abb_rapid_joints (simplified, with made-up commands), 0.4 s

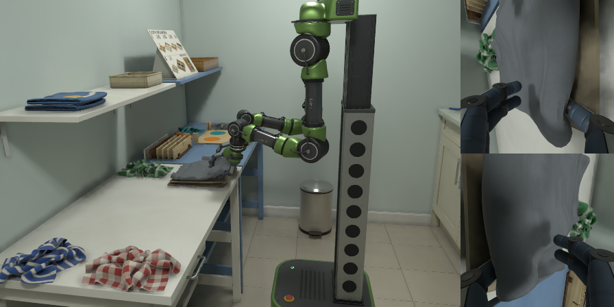R joints -19 -8 113 -1 -98 4, 502 -85 870, 71 18 -68, 66 17 73, 48, tips 0 -34 145, 12 31 146, -12 31 146. L joints -19 -9 114 0 -97 4, 492 84 869, 71 -19 -68, -66 17 -73, 45, tips 0 32 146, 12 -30 147, -12 -30 147. Torso joints 658. Base. Camera 56 1791 1451, 20 -94 -28, -98 -20 -3
T_ROB_R: MoveAbsJ [-19.1,-7.6,112.5,-0.6,-98.0,4.2], v10, fine, tool0;
T_ROB_R: g_MoveTo 47.9;
T_ROB_R: Set_thumb [0.0,-33.9,145.0];
T_ROB_R: Set_index [11.5,31.0,146.5];
T_ROB_R: Set_middle [-11.5,31.3,146.5];
T_ROB_L: MoveAbsJ [-19.5,-9.4,114.0,-0.3,-97.3,4.5], v10, fine, tool0;
T_ROB_L: g_MoveTo 44.5;
T_ROB_L: Set_thumb [0.0,31.6,145.6];
T_ROB_L: Set_index [11.5,-30.0,146.7];
T_ROB_L: Set_middle [-11.5,-30.0,146.7];
Set_torso [657.7];
Set_base [0.0,0.0,0.0];

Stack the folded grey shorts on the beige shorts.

T_ROB_R: MoveAbsJ [-19.7,-8.3,113.6,-0.7,-98.5,4.8], v20, fine, tool0;
T_ROB_R: g_MoveTo 58.2;
T_ROB_R: Set_thumb [0.0,-40.9,145.0];
T_ROB_R: Set_index [11.5,35.2,146.5];
T_ROB_R: Set_middle [-11.5,34.7,146.5];
T_ROB_L: MoveAbsJ [-19.9,-10.1,115.3,-0.4,-97.8,4.9], v20, fine, tool0;
T_ROB_L: g_MoveTo 53.7;
T_ROB_L: Set_thumb [0.0,35.8,145.6];
T_ROB_L: Set_index [11.5,-35.2,146.7];
T_ROB_L: Set_middle [-11.5,-35.2,146.7];
Set_base [-0.1,0.2,0.0];
